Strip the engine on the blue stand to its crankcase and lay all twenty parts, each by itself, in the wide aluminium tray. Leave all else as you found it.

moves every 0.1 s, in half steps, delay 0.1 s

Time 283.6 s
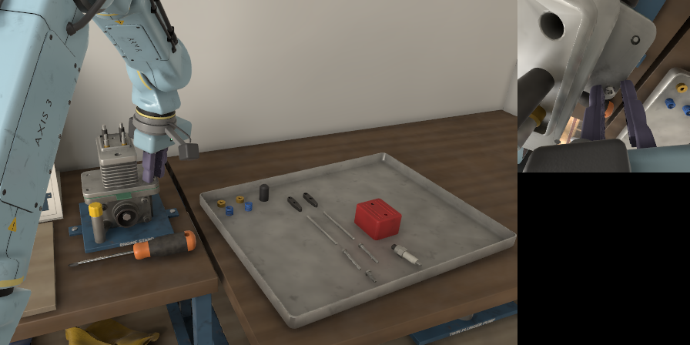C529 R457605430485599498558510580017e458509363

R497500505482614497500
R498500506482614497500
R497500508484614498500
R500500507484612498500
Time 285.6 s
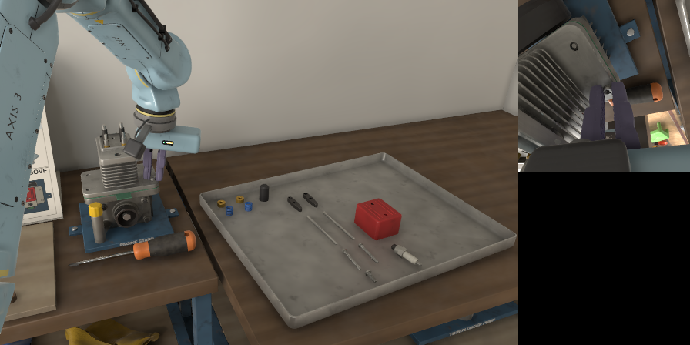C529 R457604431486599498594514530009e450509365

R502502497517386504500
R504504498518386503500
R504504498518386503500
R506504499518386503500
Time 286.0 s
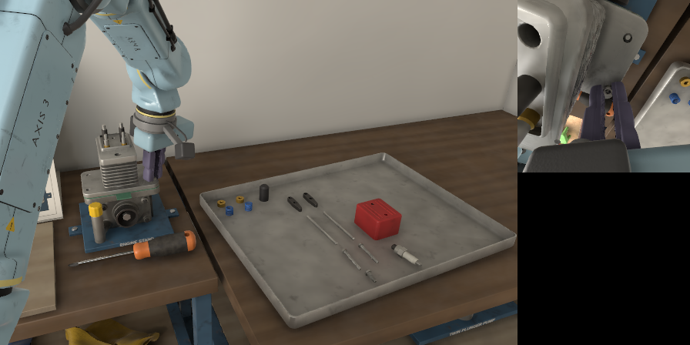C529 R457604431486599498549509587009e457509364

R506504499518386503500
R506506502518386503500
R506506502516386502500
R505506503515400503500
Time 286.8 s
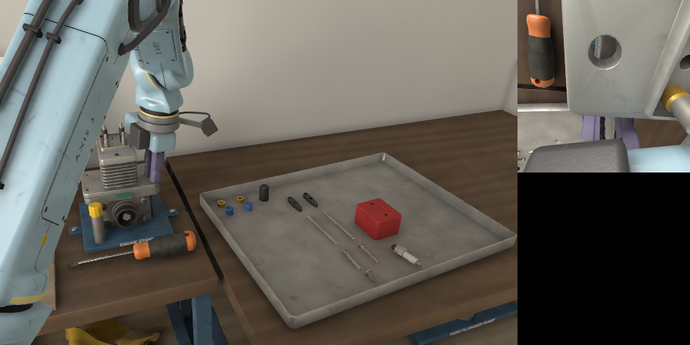C529 R458604430486599498435492575009e470511362

R500500500500500500500
hold
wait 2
R500500500500500500510
R500500500500500500508
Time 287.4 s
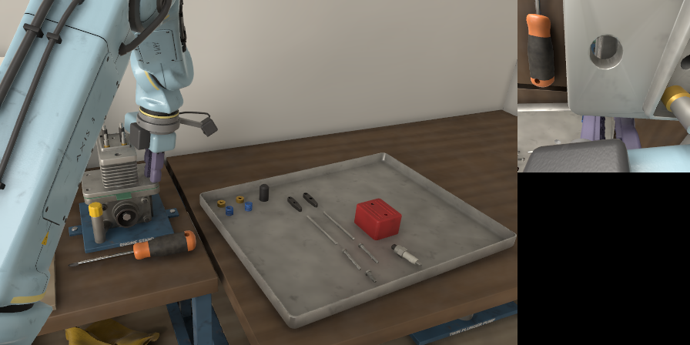C529 R458604430486599498434492575009e470511362

hold
hold
R499502502500508500500
R500502500494546501500
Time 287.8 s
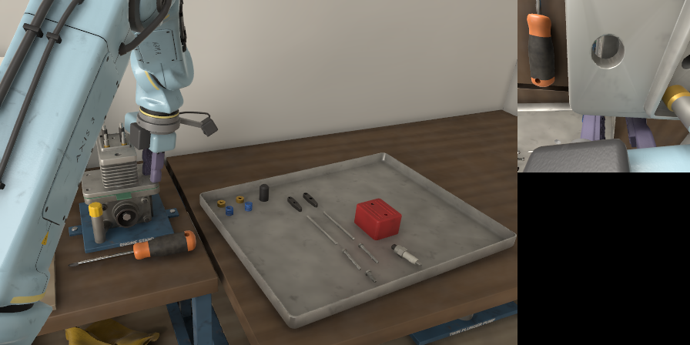C529 R458604430486599498434492575017e470511362

R500504497488584499500
R497504498484604498500
R494502498484610498500
R493500500484612498500
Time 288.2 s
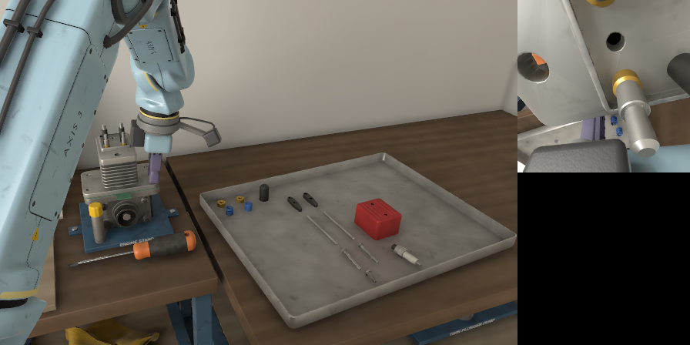C529 R458605430485599498481499598017e466510362

R493500500482614497500
R493500503482612497500
R495500504484614498500
R495500507484612498500
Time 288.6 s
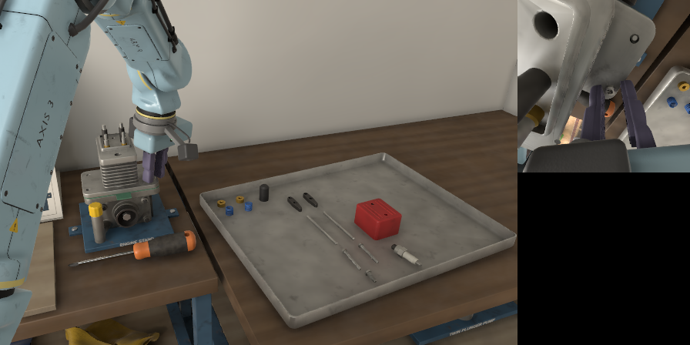C529 R457605430485599498561511579017e457509363

R497500508482612497500
R499500509482614497500
R500500507484612498500
R501500506483612500500
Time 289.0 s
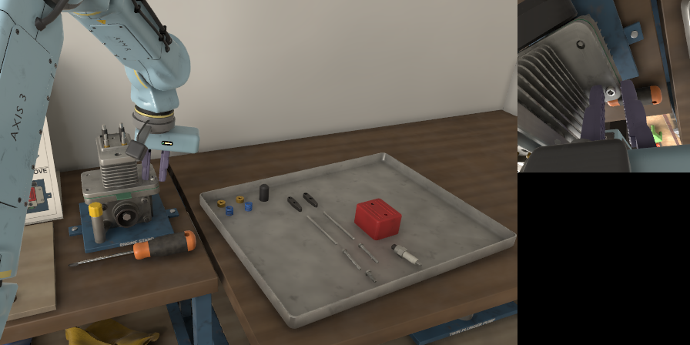C529 R456605432485599498599515505018e448510365

R501500506483610500500
R503500502488574499500
R504502498496532499483
hold
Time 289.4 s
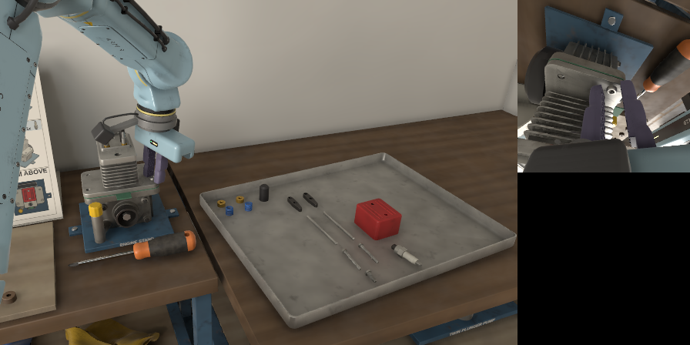C529 R456605433485599499577511436017e442511367

hold
hold
hold
R499500502
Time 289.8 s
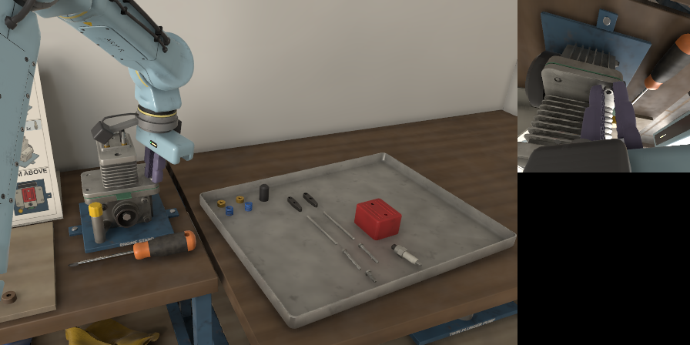C529 R457605432485599499574510434010e442511367

R499500502500496500500
R497500500504460501500
R497500498512416501500
R497500498518394503500
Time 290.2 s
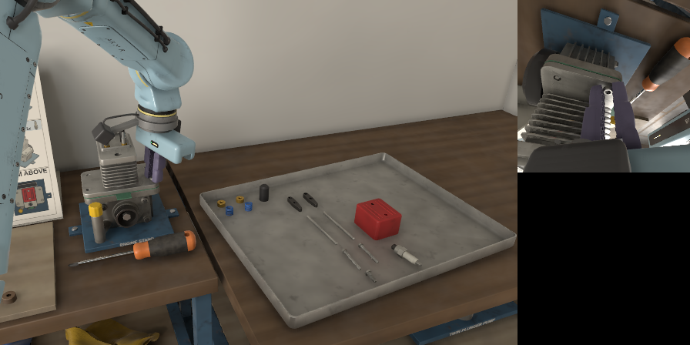C529 R457605432486599498582511443009e443511367

R498500496518388503500
R500502497518386503500
R501502496518388503500
R502502497518386503500
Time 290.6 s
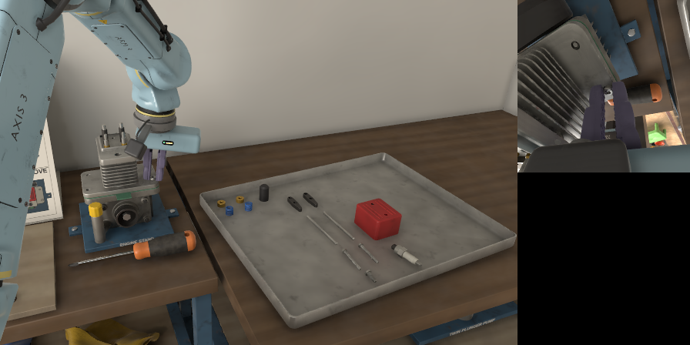C529 R457605431486599498596514522009e451509365

R502502497518386503500e535500493
R504504498518386503500
R506504499518388503500
R506504499516388502500
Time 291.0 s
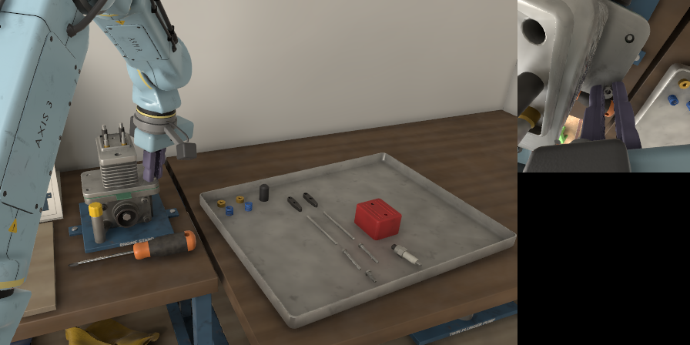C529 R457604430485599498546509588009e459509363

R507504500518386503500
R506506502518388503500
R506506502516390502500
R505506503510426503500
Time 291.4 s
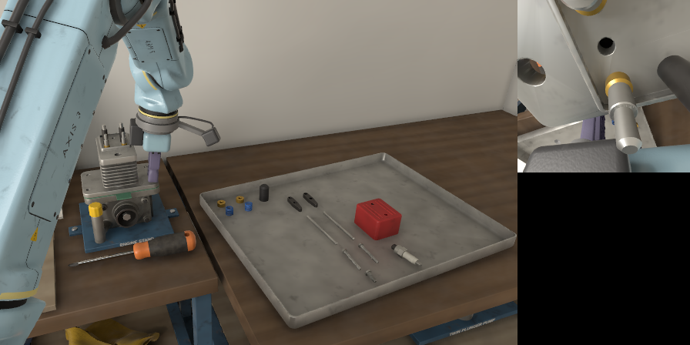C529 R458604430486599498455495589009e469511362

R503506502506470502500
hold
R502506501500500500500
hold
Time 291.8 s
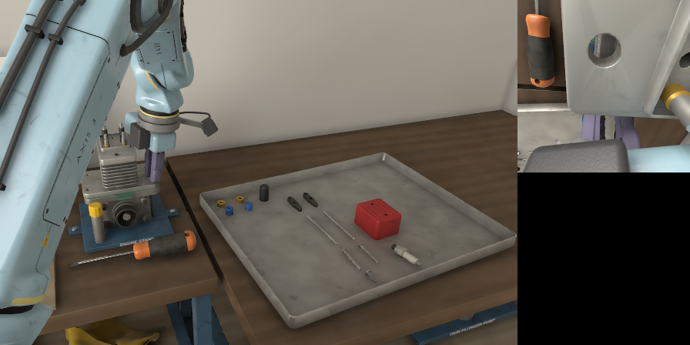C529 R458604430486599498435492575009e471511362

hold
R500500500500500500500
hold
hold
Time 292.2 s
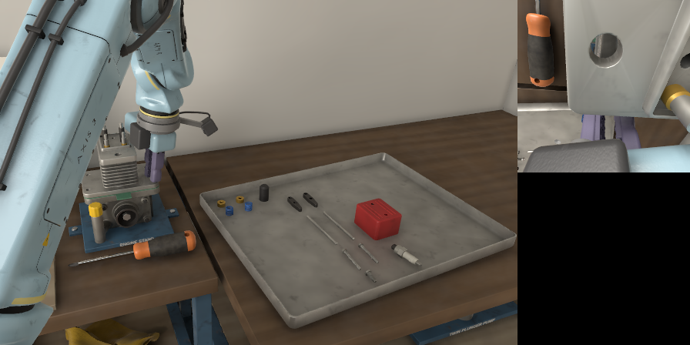C529 R458604430486599498434492575009e471511362

hold
R500500500500500500510
R500500500500500500508
hold
hold
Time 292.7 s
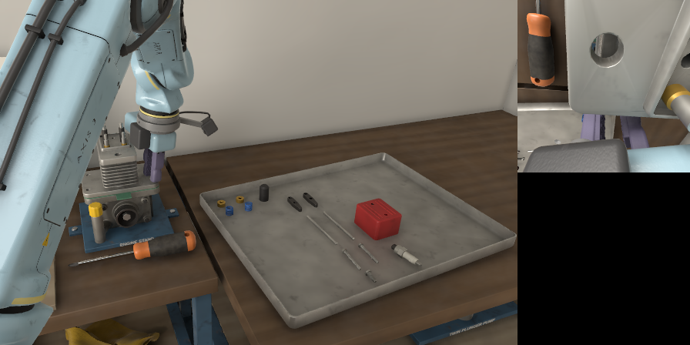C529 R458604430486599498434492575017e471511362

hold
R500502500497528500500
R500504497490570500500
R498506496486598500500
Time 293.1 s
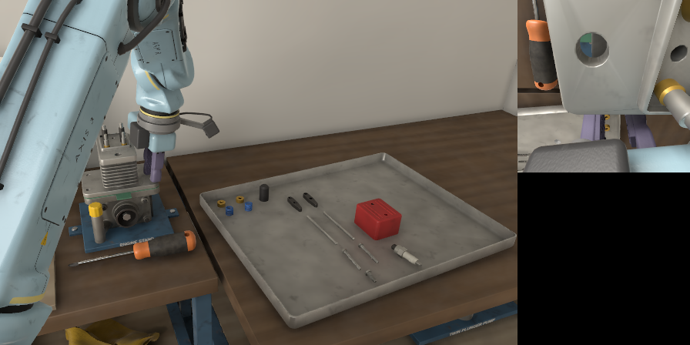C529 R458604430485599498446493584017e470511362

R495504497484610498500
R493502500484614498500
R492500501482614497500
R492500501482612497500
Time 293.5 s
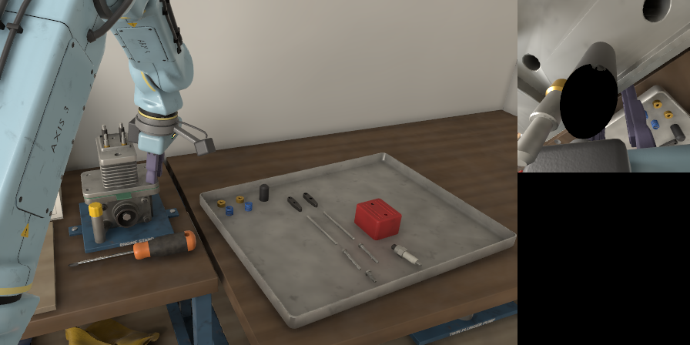C529 R457605430485599499525505597017e463509362

R493500503484614498500
R497500505484612498500
R498500506482612497500
R497500508482612497500
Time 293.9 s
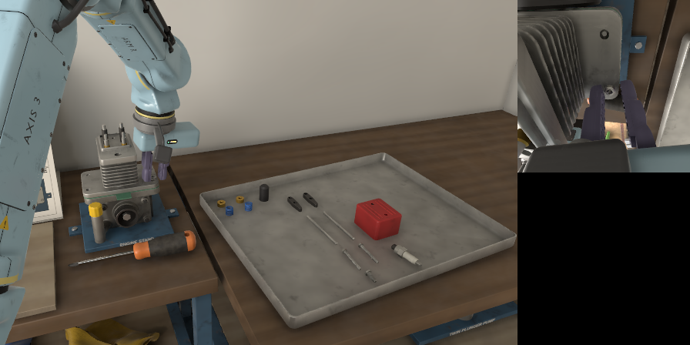C529 R456605431485599499589514544017e454509364

R500500507484612498500
R500500507483612500500
R500500507483614500500
R501500506486594500500
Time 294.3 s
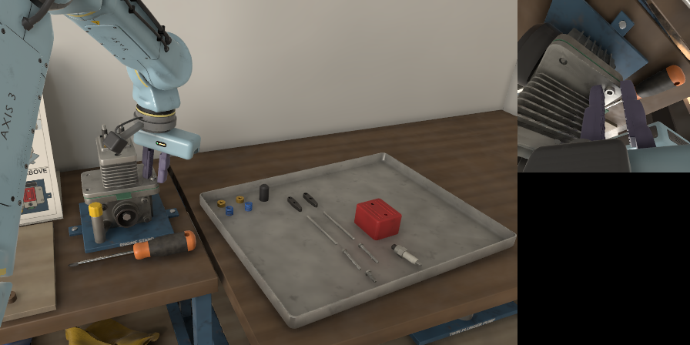C529 R456605432485599498592513462017e446510366

R504502501493548500500
R504502498498512499483
hold
hold
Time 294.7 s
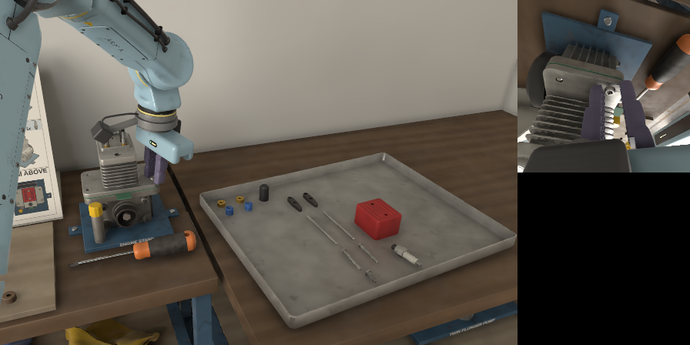C529 R457605432485599499574510434013e442511367

R500500500
hold
hold
R498500499502478501500
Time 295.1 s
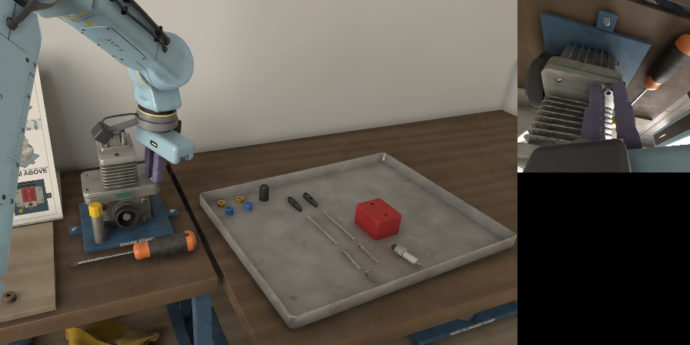C529 R457605432486599498575510434009e442511367

R497500498509434501500
R498500496515402503500
R498500496518388503500
R499502494518386503500
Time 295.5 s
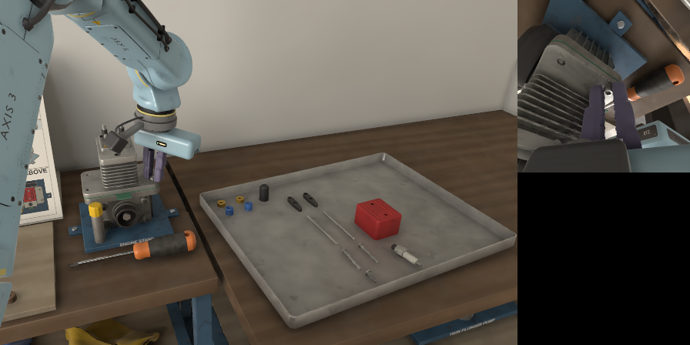C529 R457605432486599498597514481009e446510366

R501502496518386503500
R502502494518388503500
R503502495518388503500
R505504496516388502500
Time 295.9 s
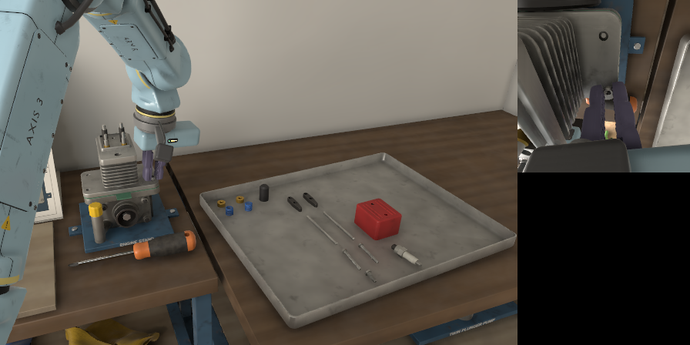C529 R457604431485599498570511570009e457509363

R507504497516386502500
R507504497516386502500
R507504500518386503500e535506496
R507504500518388503500
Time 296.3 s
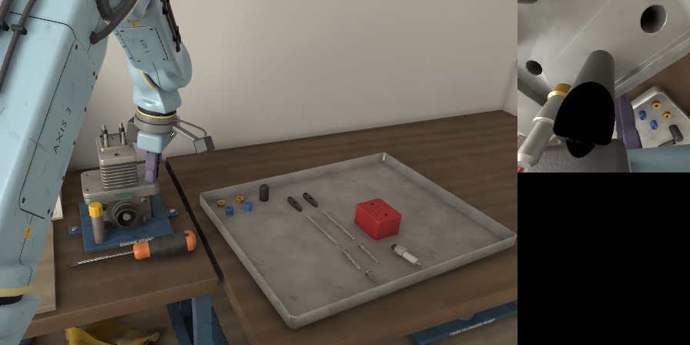C529 R457604430485599498492501600009e465510362

R508504503518388503500
R507504505516408502500
R505504503509454501500
R503504502503488500500
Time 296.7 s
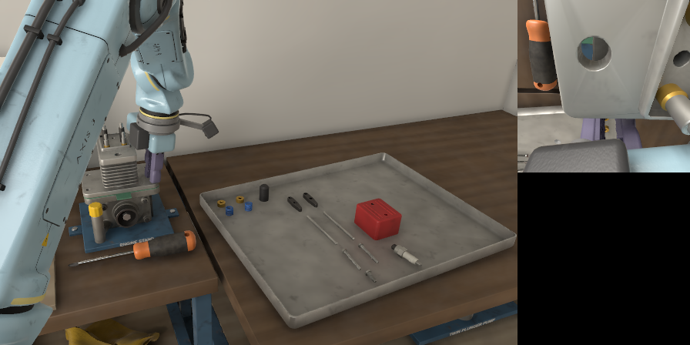C529 R458605430485599498436492577009e470511362

hold
hold
R500500500500500500500
hold
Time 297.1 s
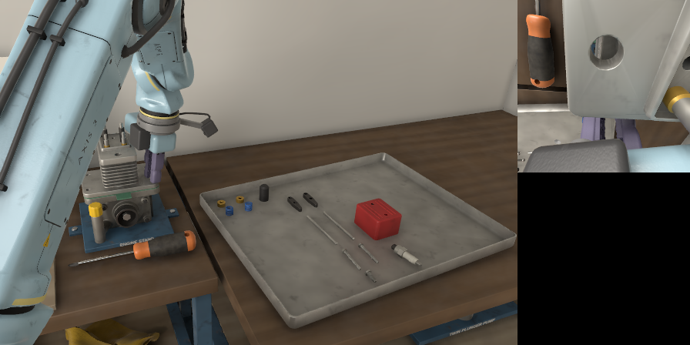C529 R458605430485599498435492575009e471511362

hold
hold
R500500500500500500510
R500500500500500500508
hold
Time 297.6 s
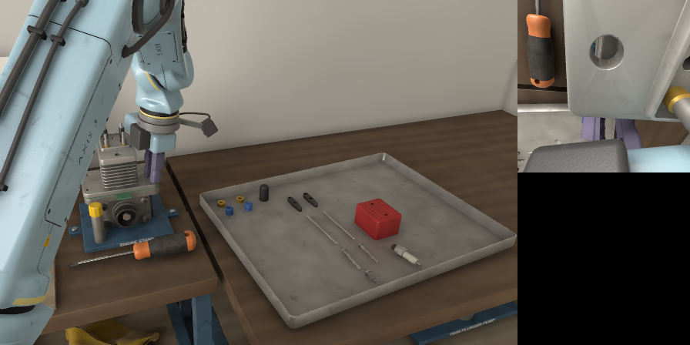C529 R458605430485599498434492575011e471511362

hold
R500500500498514499500
R500502500493554500500
R500502497488588499500
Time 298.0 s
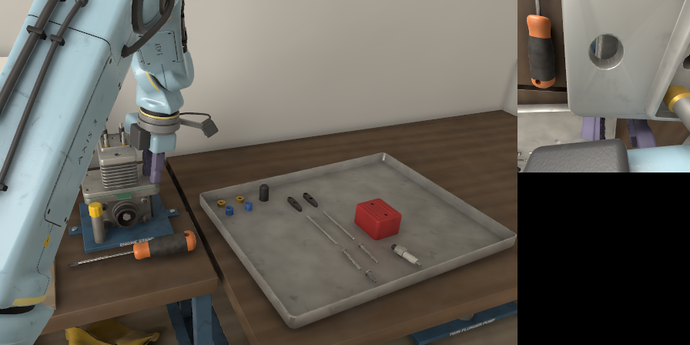C529 R458605430486599498437493578018e470511362

R497502498486606500500
R492502497484612498500
R491500499482612497500
R492500501482612497500
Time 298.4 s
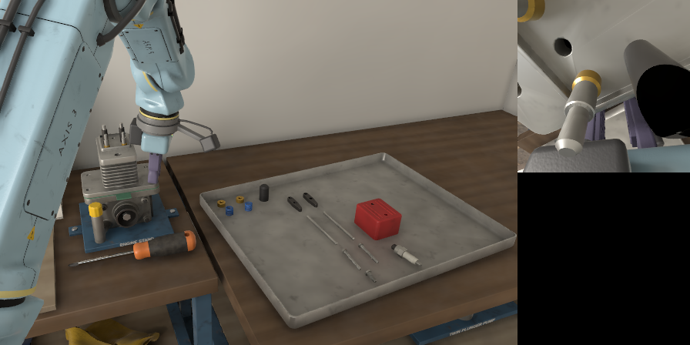C529 R458605430485599499506502600018e464509362

R495500504484614498500
R497500505484616498500
R497500505482614497500
R495500507481612499500
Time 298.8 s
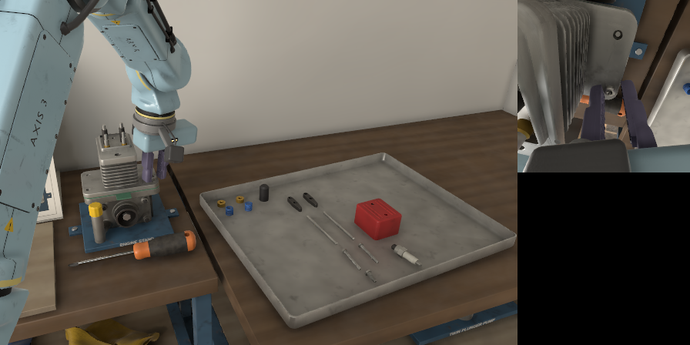C529 R456605430485599499579513560018e455509363

R497500508484614498500
R501500508484614498500
R500500507484612498500
R501500506483604500500
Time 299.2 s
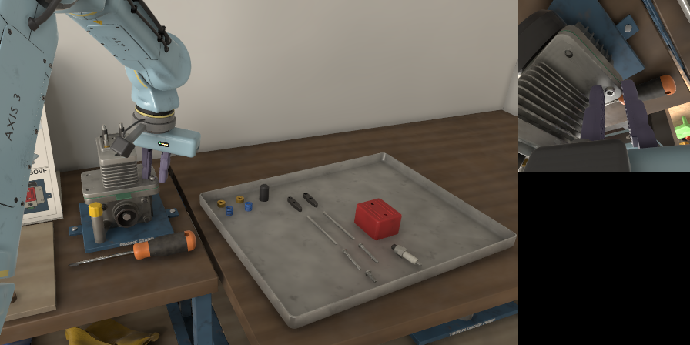C529 R456605432485599499597514479018e447510366

R502500501490564500500
R506502499496524499483
hold
hold
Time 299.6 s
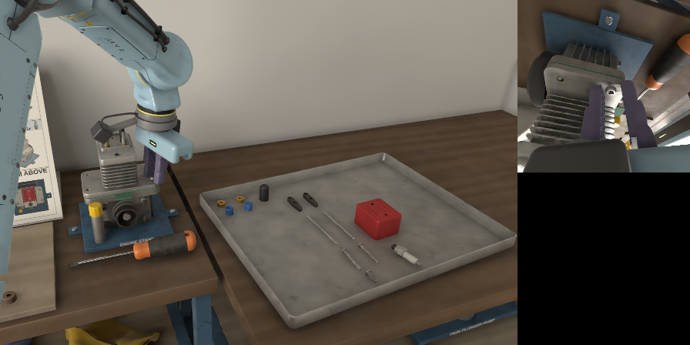C529 R457605432485599498574510434017e442511367

hold
hold
hold
R497500500502490501500
